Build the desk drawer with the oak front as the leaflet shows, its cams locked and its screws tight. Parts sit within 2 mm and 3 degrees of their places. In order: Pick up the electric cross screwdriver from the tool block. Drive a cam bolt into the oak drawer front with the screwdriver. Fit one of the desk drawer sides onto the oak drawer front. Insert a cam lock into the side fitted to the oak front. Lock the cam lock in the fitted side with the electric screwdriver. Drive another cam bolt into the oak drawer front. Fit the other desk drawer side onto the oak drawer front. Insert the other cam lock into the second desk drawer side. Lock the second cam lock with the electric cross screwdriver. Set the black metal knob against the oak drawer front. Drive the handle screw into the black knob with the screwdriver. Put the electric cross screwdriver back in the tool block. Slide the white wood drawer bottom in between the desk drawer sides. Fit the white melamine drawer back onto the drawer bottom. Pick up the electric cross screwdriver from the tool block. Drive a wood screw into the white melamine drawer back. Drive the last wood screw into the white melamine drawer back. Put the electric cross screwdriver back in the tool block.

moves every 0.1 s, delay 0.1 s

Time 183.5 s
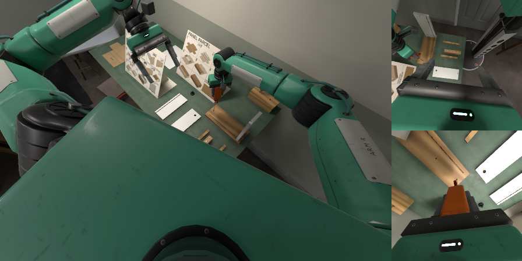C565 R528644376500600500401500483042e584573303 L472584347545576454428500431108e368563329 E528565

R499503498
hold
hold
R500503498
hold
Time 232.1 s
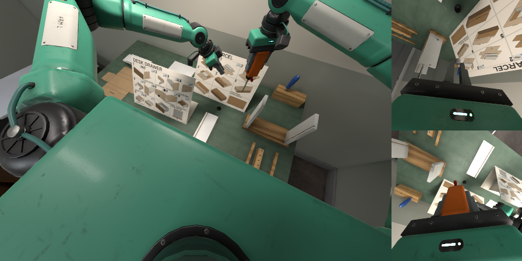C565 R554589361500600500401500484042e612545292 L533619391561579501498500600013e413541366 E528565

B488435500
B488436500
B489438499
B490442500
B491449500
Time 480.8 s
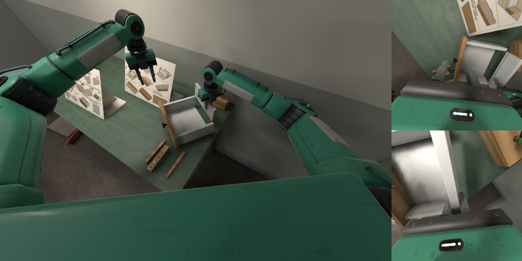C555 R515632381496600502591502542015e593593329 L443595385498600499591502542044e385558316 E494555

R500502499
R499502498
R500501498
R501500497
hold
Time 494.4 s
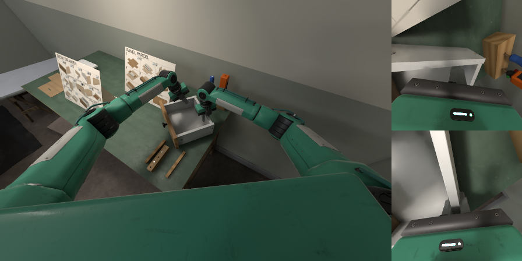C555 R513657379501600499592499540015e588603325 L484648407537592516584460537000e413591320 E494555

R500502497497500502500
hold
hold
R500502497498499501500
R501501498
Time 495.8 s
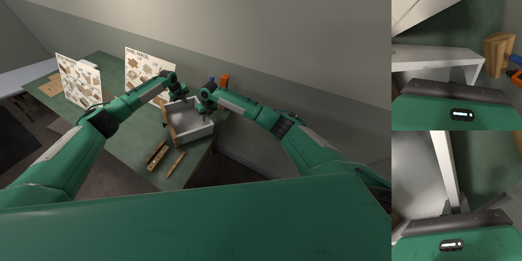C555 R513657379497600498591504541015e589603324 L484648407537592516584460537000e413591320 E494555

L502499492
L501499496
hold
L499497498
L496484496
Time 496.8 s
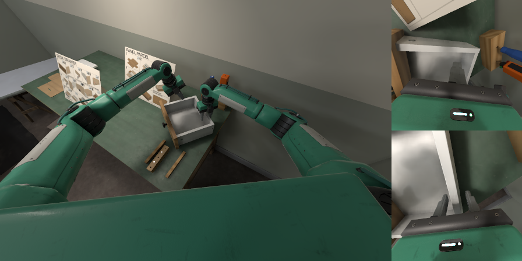C555 R514651379497600496591504541044e590601325 L478631401535592516585462537004e401585318 E494555

R503442506500505499500 L449461482492500515500
R506443510500511499500e500468514 L449462482492500517500
R510445516500518499500e504457516 L448461482492500518500
R516449522500522498500e504454515 L450462483493500516500
R520454528500525498500e502454513 L459469486495500511500
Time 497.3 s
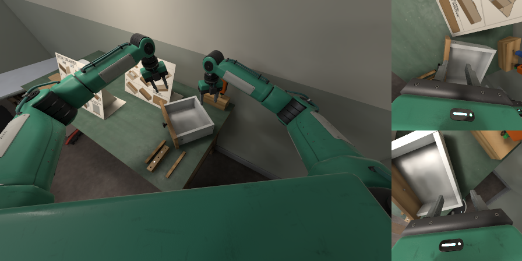C555 R516621384498600497597503526068e592586332 L452610392509600505591490541044e389568317 E494555

R523458533501528498500e499460510 L471477489497500507500
R526467538501528498500e493472508 L485488494498500504500
R529478542501527499500e488480508
R532490546501525499500 L500499499
R532499545502522499500 L500499499
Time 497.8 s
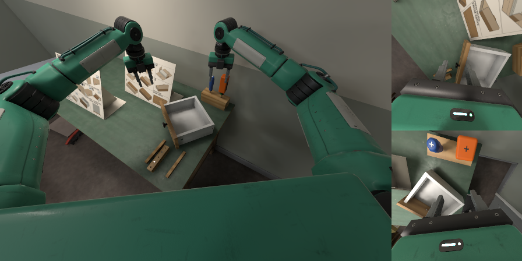C555 R529602403499600497597500476068e591567337 L438600388497600500591503541044e384561315 E494555

R526504536502516499500
R519504525501509499500
R509501513501504499500
R503500503
hold
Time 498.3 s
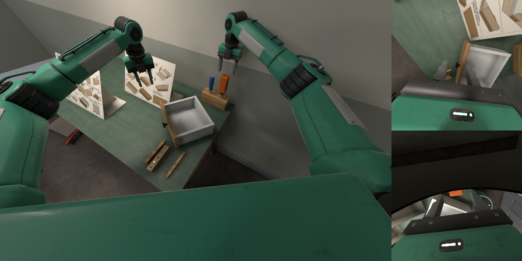C555 R541603420500600498588499452068e584563339 L438600388497600499591503541044e384561315 E494555

hold
R500500499
hold
R500507500500499500500
R501520502501498500500
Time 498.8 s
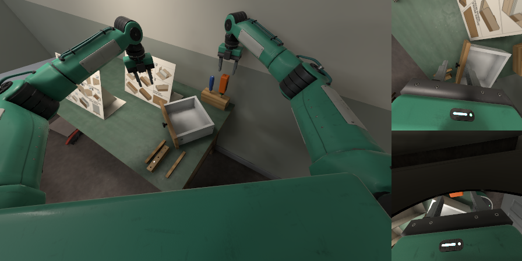C555 R541603421500600498588499452068e584563339 L438600388497600499591503541044e384561315 E494555

R501532502502498500500
R500537500
R500537499
R500534499e493513499
R500527498
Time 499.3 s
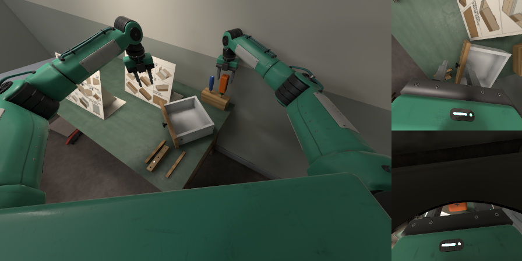C555 R541619422500600500589500454068e583571338 L438600388497600499591503541044e384561315 E494555

R501521498
R501513498
hold
hold
hold
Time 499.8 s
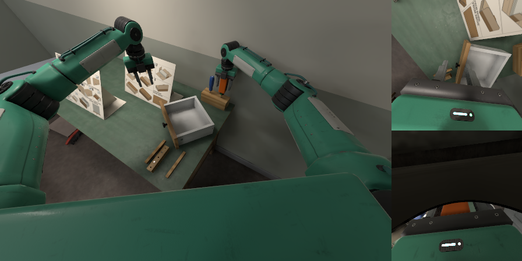C555 R541630422500600500589500454068e583575337 L438600388497600499591503541044e384561315 E494555

R500499499500500500460
R500499499500500500460
R500499499500500500460
R500499498500500500490
R500499498500500500490
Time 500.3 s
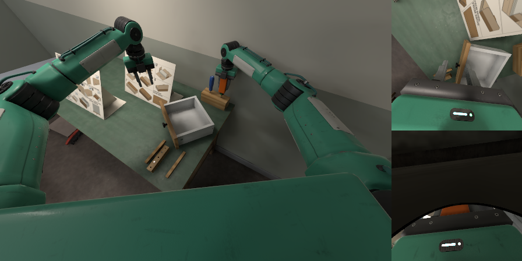C555 R541630422500600500589500454042e583575338 L438600388497600499591503541044e384561315 E494555

R500499498500500500490
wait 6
R500498498
hold
hold
R500488498
R500477498
R499470498
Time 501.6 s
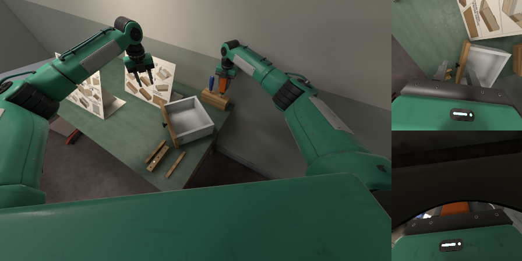C555 R541627421500600500589500454042e583575337 L438600388497600499591503541044e384561315 E494555

R499470497
R499470498
R500471498
R500470498
R500471498e496483503
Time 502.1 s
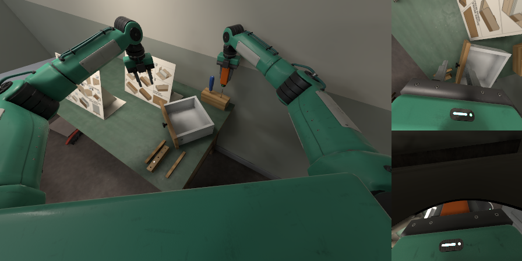C555 R541612421500600500589500454042e584568338 L438600388497600499591503541044e384561315 E494555

R500480498
R500492499
hold
hold
R496489486
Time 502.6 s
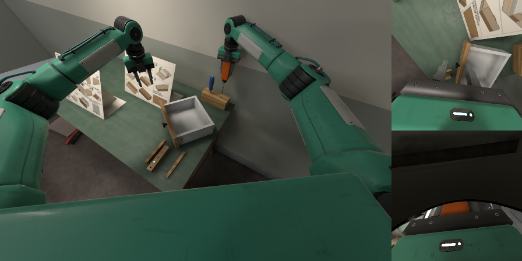C555 R541606421500600500589499454042e584564339 L438600388497600499591503541044e384561315 E494555

R492480472
R488473460500498501500
R484471453500495501500e520499494
R479474449500490500500e521485494
R474481448499485500500e516478496
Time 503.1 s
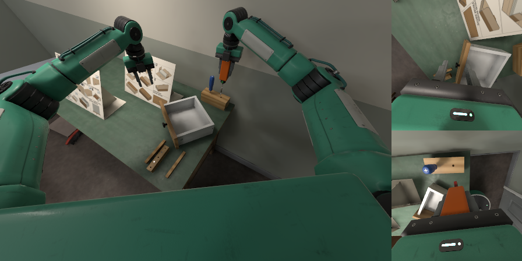C555 R535595404500600501591500459042e594564336 L438600388497600499591503541044e384561315 E494555

R470488447499481500500e509481498
R468493447499478500500e504486499
R467495448499476500500e498492501
R467496448499475501500e493498503
R467496448499473501500e491494504
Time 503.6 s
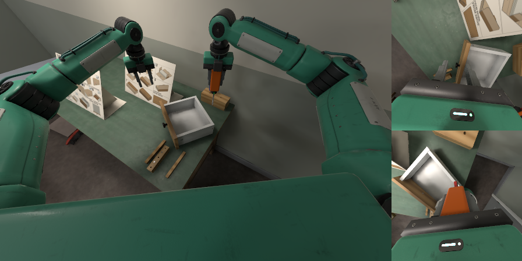C555 R520592379501600501600500492042e600556334 L438600388497600499591503541044e384561315 E494555

R467496448499472500500e488486505 Le503502502
R466495448499472500500e482489507
R466495447500472500500e477495508
R466496447500472500500e473499509
R465498449499473500500e470499509
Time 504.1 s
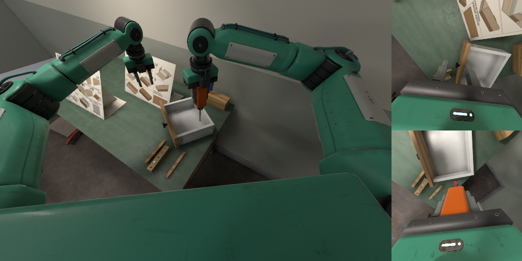C555 R501590349500600501589499546042e593552337 L438600388497600499591503541044e384561315 E494555

R460500453499474500500
R456505459499476500500
R451508469500479501500
R447514477500481501500
R445517486500485500500
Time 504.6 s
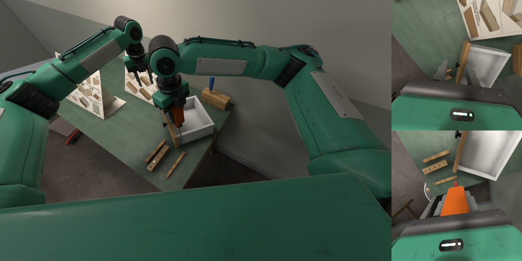C555 R478593328500600500561500579042e571552342 L438599388497600499591503541044e384561315 E494555

R445521492500489500500
R452528497
R462535499501498501500e466518495
R478535500e481517496
R492529501e495514498
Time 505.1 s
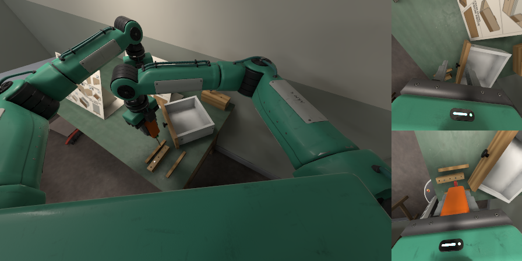C555 R453609325500600500549500587042e545559341 L439600388497600499591503541044e385561315 E494555

R500517501
hold
hold
hold
hold
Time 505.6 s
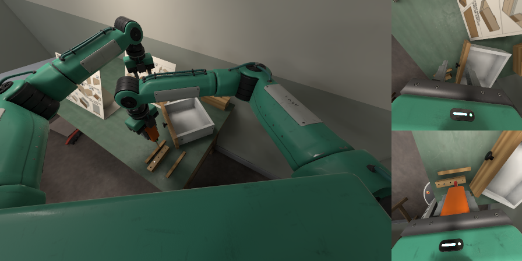C555 R452615326500600500549500587042e543563341 L438600388497600499591503541044e385561315 E494555

hold
R502498500
hold
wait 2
R503502497
R504506495
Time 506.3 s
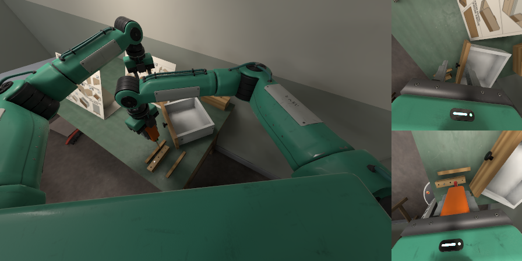C555 R452615326500600500549500587042e544563341 L438600388497600499591503541044e385561315 E494555

R504507495
R503506496
R502505497499500500500
R501504498
hold
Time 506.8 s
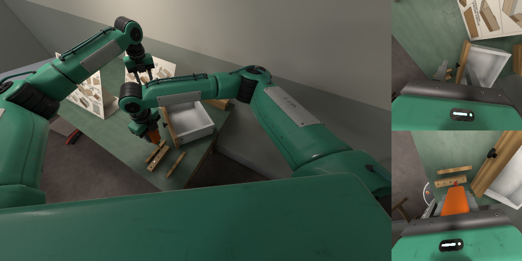C555 R453619324500600500549500587042e544565340 L438600388497600499591503541044e385561315 E494555

hold
hold
R502499499
R502501500
hold
hold
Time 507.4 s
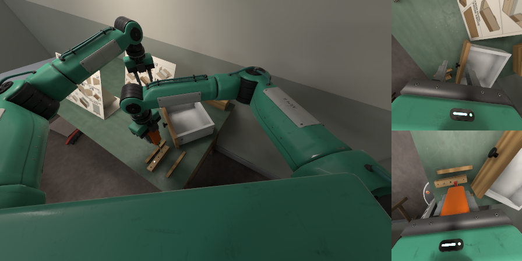C555 R453620324500600500549500587042e545566340 L438600388497600499591503541044e385561315 E494555

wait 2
R501499499
R501501499
R501501499
R501501499
R501501499
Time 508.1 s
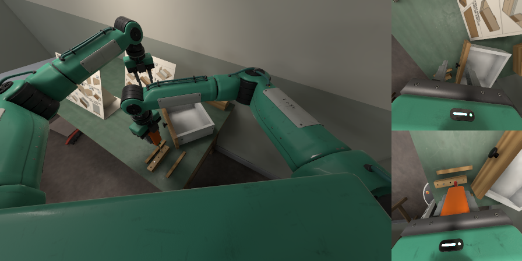C555 R453621325500600500549500587042e545567340 L438600388497600499591503541044e385561315 E494555

hold
hold
hold
hold
hold
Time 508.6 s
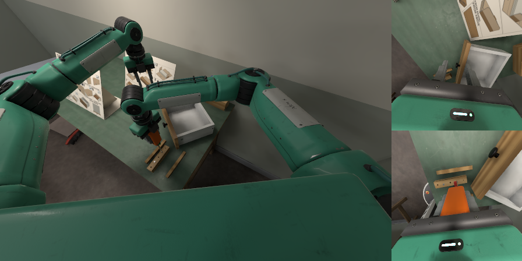C555 R453622325500600500549500587042e544567340 L438600388497600499591503541044e385561315 E494555

hold
hold
R501494499
R501488499
R501485499
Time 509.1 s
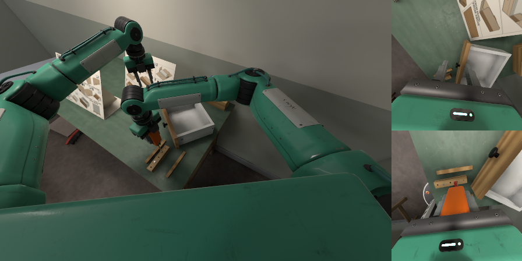C555 R453622325500600500549500587042e544567340 L438600388497600499591503541044e385561315 E494555

R501485498
R501485498
R501484499
R501480499
R501477499
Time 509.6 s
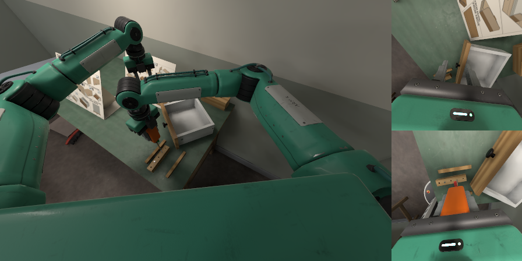C555 R453614324500600500549500587042e544563341 L438600388497600499591503541044e385561315 E494555

R501483499
hold
hold
hold
R515497498
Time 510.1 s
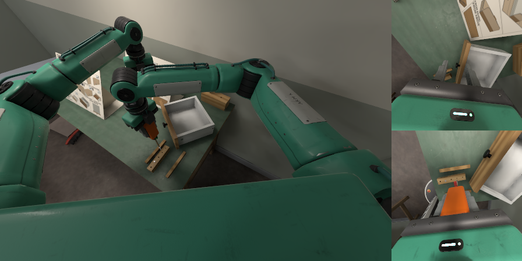C555 R453608324500600500549500587042e544560341 L438600388497600499591503541044e385561315 E494555

R530495498499498499500
R544494498498497498500
R552495498498496497500e545498503
R556496499499496497500e550496501
R557498499499496497500e551497498
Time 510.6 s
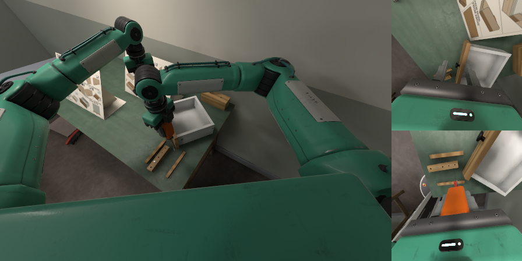C555 R472607324503600498545501589042e559560342 L439600388497600499591503541044e385561315 E494555

R556501501501496496500
R556503503503495495500
R555508505505494495500
R554513506507494494500
R552518507511494493500
